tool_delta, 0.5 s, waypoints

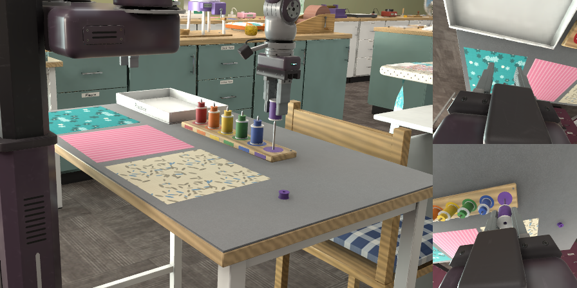R 145 263 1232, 0 100 0, 59 0 -81, 30. L -250 219 1610, 0 100 0, 59 0 -80, 46. Base. Camera 378, 1 28 96, 100 -3 0

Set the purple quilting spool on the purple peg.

R499500513500500500497 L500501500500500499500 B501500500
